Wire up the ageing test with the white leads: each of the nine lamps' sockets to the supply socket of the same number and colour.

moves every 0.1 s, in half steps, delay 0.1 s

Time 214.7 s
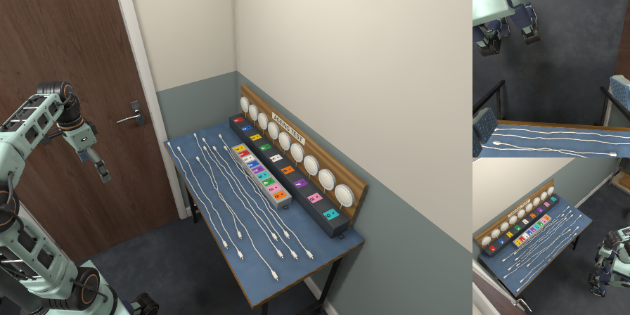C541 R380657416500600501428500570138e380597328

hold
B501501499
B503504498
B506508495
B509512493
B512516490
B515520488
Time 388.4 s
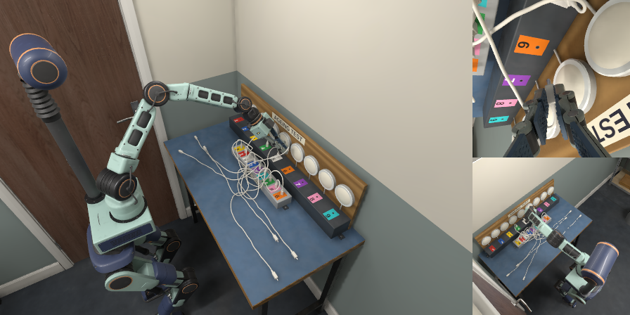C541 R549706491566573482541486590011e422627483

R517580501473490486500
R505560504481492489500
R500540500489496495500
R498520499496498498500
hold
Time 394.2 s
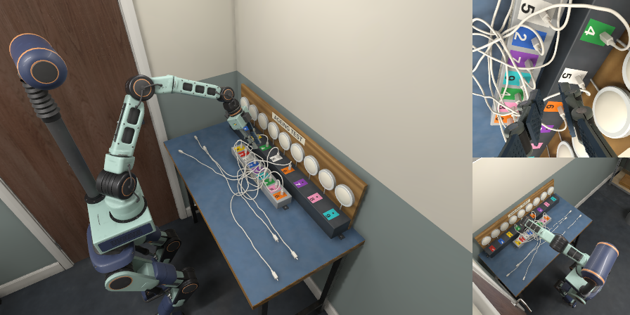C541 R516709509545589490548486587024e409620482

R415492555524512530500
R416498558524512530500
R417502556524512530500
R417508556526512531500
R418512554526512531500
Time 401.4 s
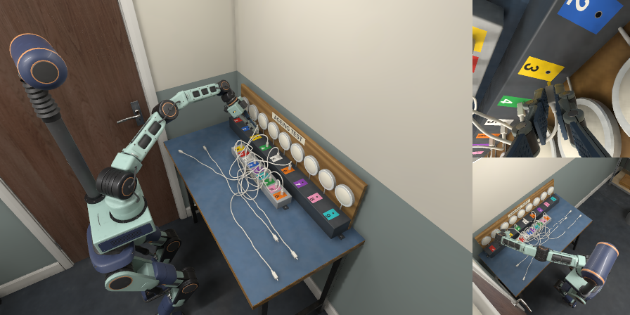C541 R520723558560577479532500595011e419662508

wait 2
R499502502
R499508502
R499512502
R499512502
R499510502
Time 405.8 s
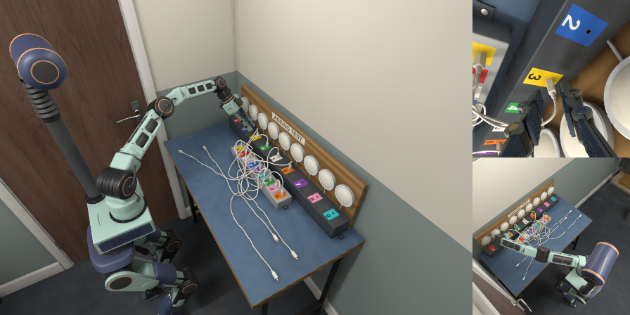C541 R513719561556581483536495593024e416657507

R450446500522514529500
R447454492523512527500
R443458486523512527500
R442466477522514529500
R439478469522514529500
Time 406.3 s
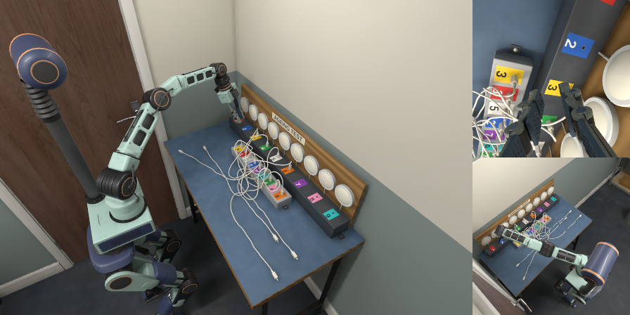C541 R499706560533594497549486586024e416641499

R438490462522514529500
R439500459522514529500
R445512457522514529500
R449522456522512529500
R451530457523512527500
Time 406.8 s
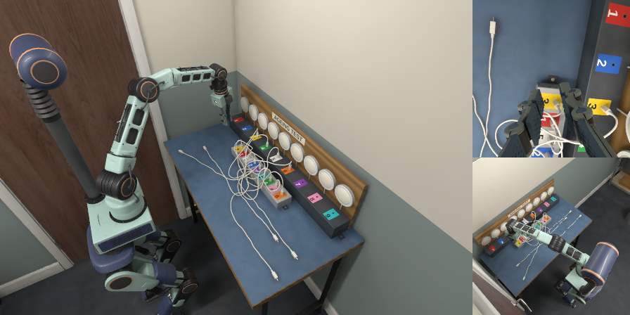C541 R484704551510599514562483576024e411622483

R455538459521512527500
R458546462522514529500
R460552467522514529500
R462556473522512529500
R463560480523512527500e533508488
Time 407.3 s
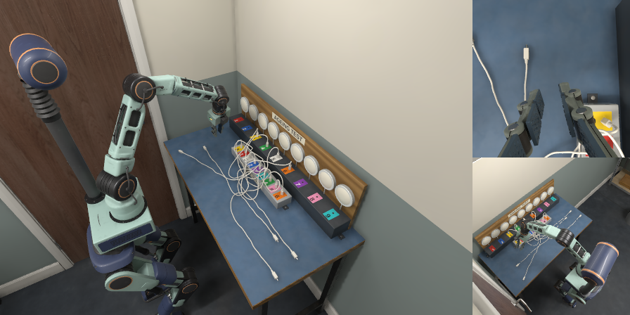C541 R470716540487592538576485563024e414614470

R465566489523514527500
R465564500522512529500
R470560509522512529500
R475554518523514527500
R481540518519512521500
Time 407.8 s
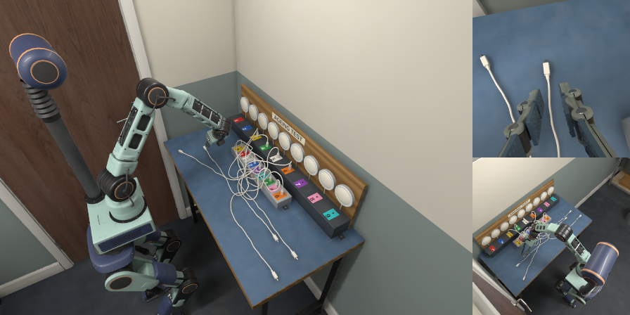C541 R461733538470575559586494551024e426619469

R487526514513508514500
R493512510508504508500
R498504506
hold
R500500500
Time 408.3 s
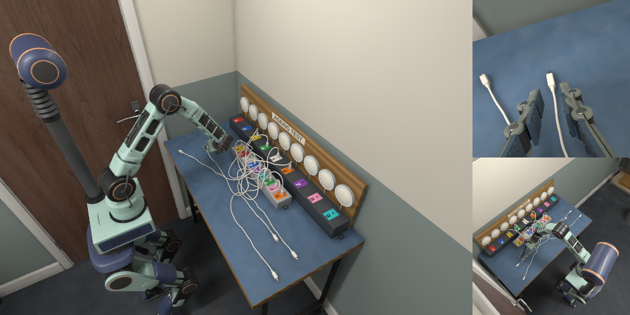C541 R458740541466564569589499545024e434625470

hold
R493510510500500500494
R481526529500502500500
R472538545
R471540548500502500500
R478536541
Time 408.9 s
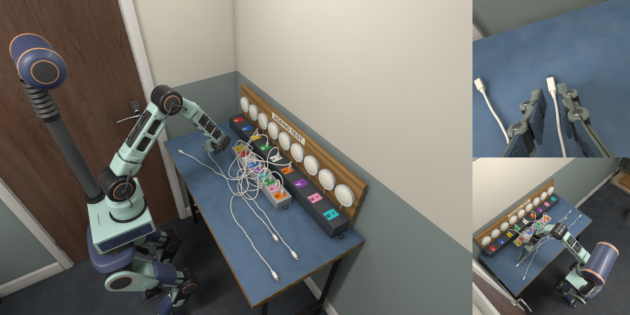C541 R454745547466564569590499544018e434628473

R486532527500502500500
R491526516
R494518508
R498510504
R498510504497500501491
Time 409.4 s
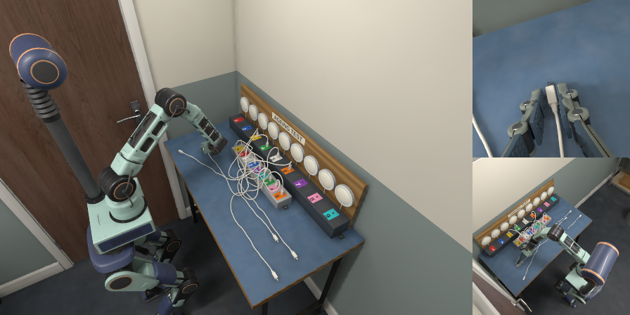C541 R451752554467564569590499544018e436633478

R498510504497500501491
R498510504500500500491
R494510499500500500494
R494508499497500501494
R494508499497500501494
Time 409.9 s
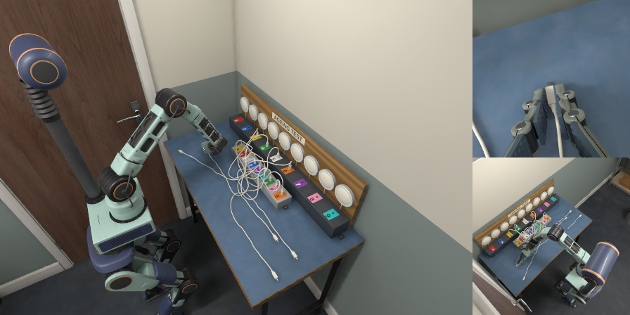C541 R451752554468564570590499543011e436634478

hold
hold
hold
hold
R497486503494494493500
R498462504487488484500e452462505
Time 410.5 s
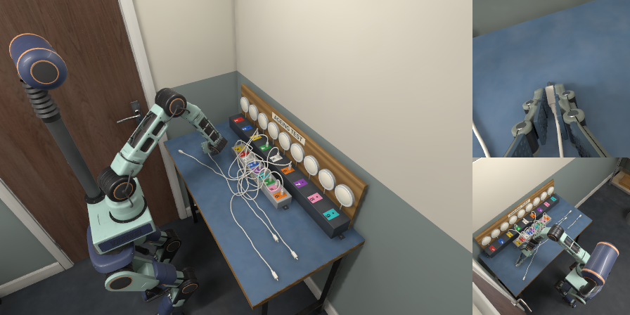C541 R451752554468565569590499543011e436633478

R508430508484484476500e432444501
R514412508483484473500e426442494
R522406509481482472500
R523406512481482472500
R528410512482482471500
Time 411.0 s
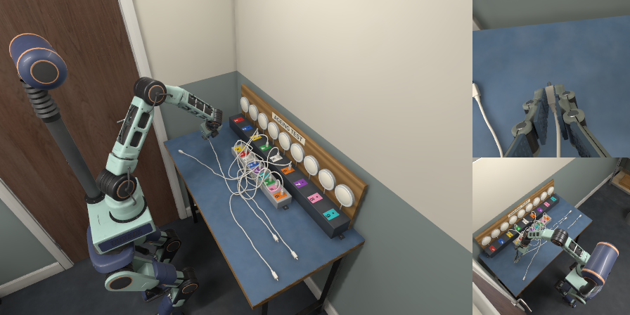C541 R455731556475581553581487557011e420621477

R529412513482482471500
R535416515482484471500
R539420517481484472500
R543422516484482471500
R549428517484482471500
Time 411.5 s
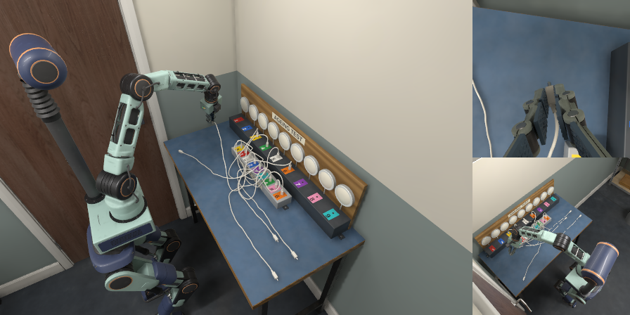C541 R464707560491593536566478572011e409616478

R557438520484482471500
R564452523481484472500
R570468524481484472500
R574482525484482471500
R578498527485482470500
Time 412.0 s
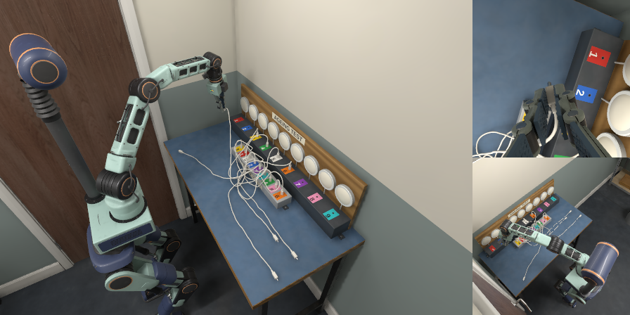C541 R480693565512597519547478586011e411625487

R578512527484482471500
R572528529484482471500
R568538529484482471500
R562548529485482470500
R555558528485482470500
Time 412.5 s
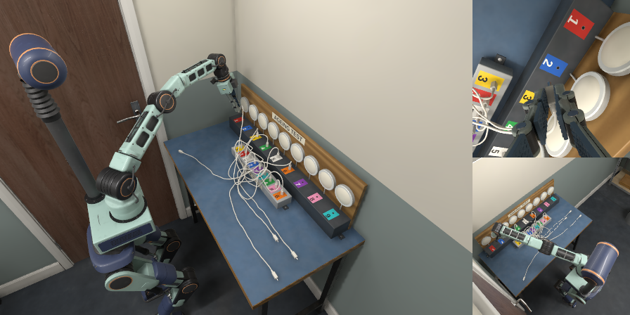C541 R498698572533594508528482594011e421645499

R543564527484482471500
R533574525484482471500
R521574518483482469500
R506566511484484471500
R498550506489488480500
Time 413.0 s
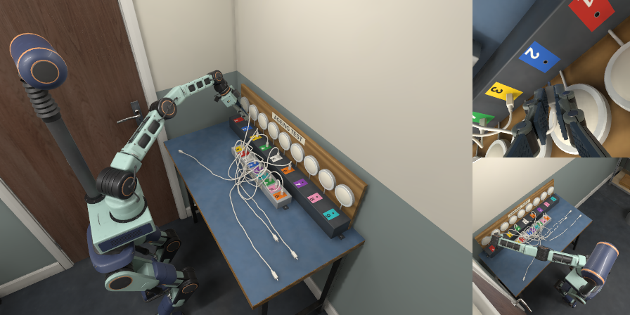C541 R509718578558581500506495600011e418659507

R497534501494492489500
R500516500498496495500
hold
hold
hold
R498502499
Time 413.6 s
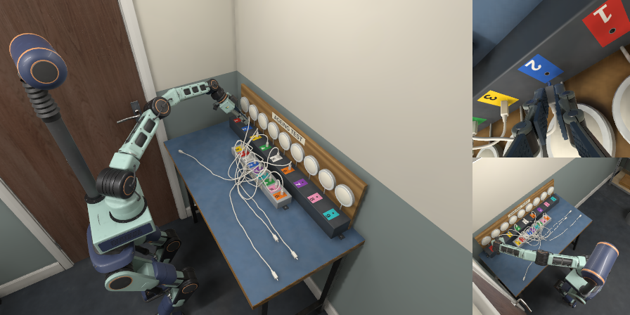C541 R509724579565576500501499600011e411660510

R498506499
R500510500
R500512500
R499512502
R499512502
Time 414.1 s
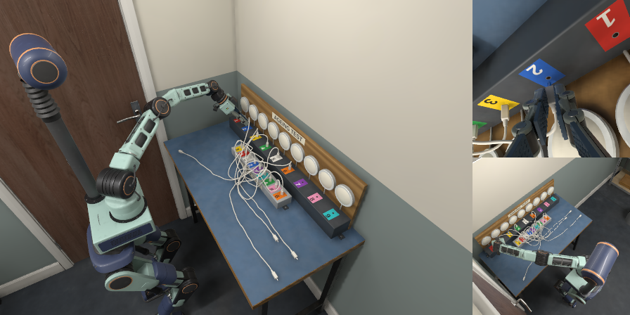C541 R509726579565576500501499600011e410660510

R500512500
R500510500
R500510500
R498514499
R498518499
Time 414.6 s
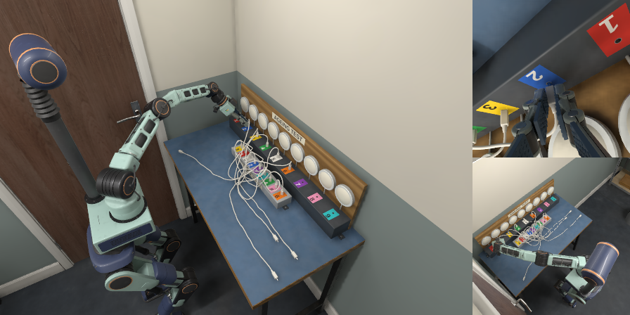C541 R509728579565576500501499600011e410661511

R498520499
R497524501
R496528500
R496530500
R496534500
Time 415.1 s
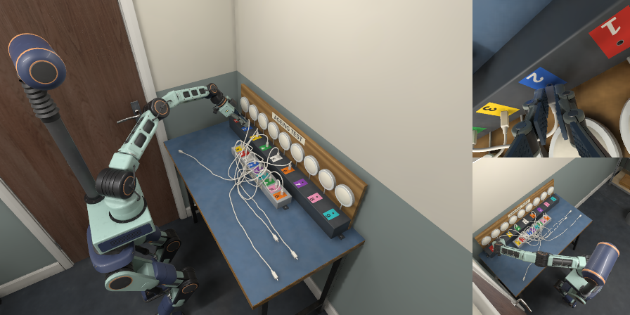C541 R509729579567575500501499600011e409662511

R496538500
R496542500
R494540499
R494544499
R494550499e503522508
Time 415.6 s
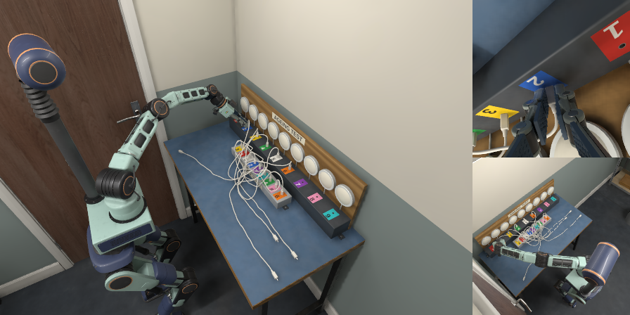C541 R509730579567574501501498600011e409662512

R503506503499500502500e502502501
Re503496497
hold
hold
hold
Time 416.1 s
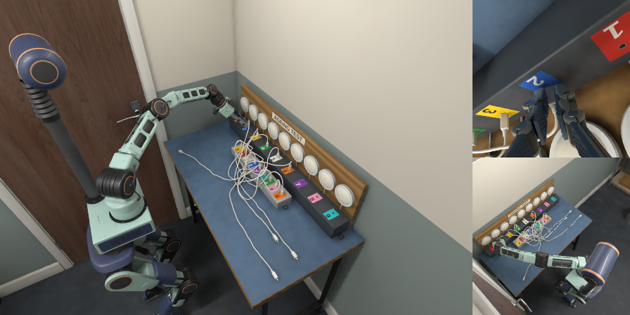C541 R509730579567574500501499600011e409662512

hold
R501502503
R501498503
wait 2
R501498503501500498513
hold
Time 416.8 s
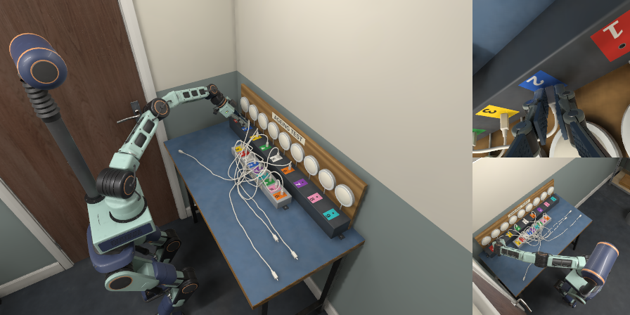C541 R509730579567575500501499600011e409662512

R501498503
hold
R494492499
R480480500
R465460500502500505500
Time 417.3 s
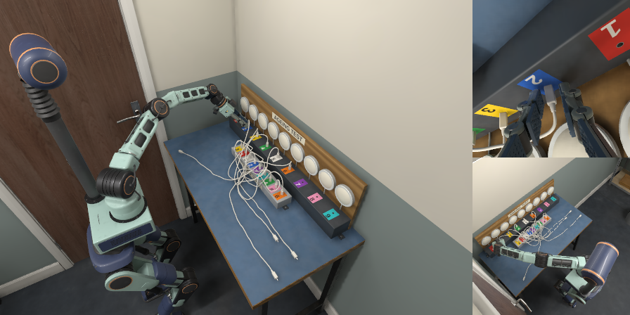C541 R509729580567574500501499600024e408662512

R452444499504504515500
R444436493508508523500
R443438491509510530500
R440442483511510535500
R439448476511512535500
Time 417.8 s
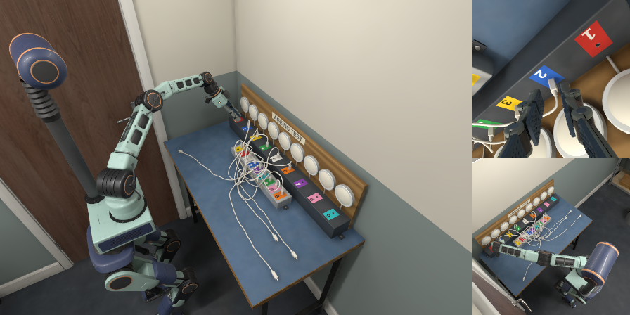C541 R496715579555583502506494600024e405648507

R434454472511512535500
R434466465511512535500
R436474457510512537500
R434482452510510537500
R437494449511510535500
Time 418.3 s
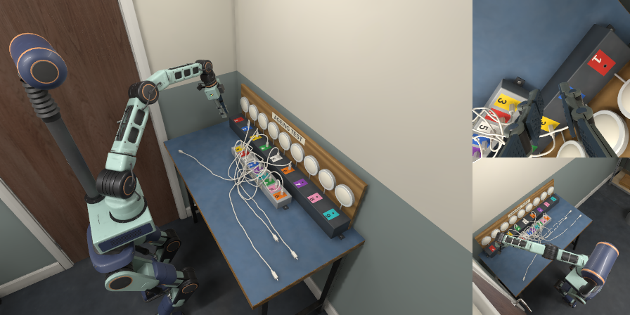C541 R479704570527596508520487597024e406632496

R439502445511512535500
R439510445509512534500
R443518445508510536500
R443526445510510537500
R447532447511512535500
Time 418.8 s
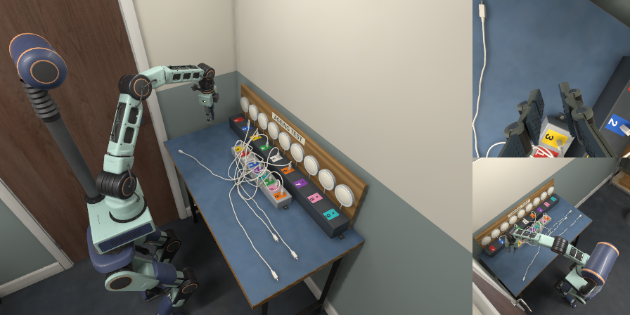C541 R463705557500599516533485593024e406618481

R448540449511512535500
R449546452511510535500
R451552457511510535500
R450558463511510535500
R451560472509510534500
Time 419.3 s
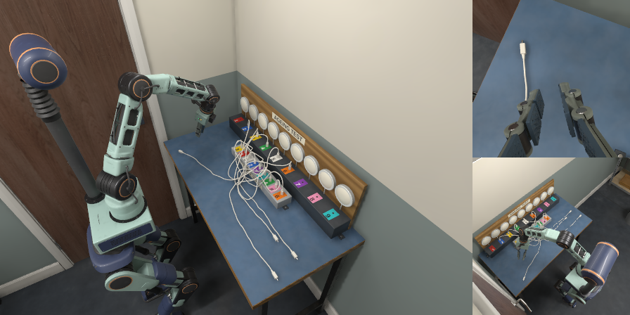C541 R447717543468590531548488587024e411613472

R448566480508510536500
R451562492511512535500e546534520
R460556502512512533500
R468544508510510528500
R478530510507506520500
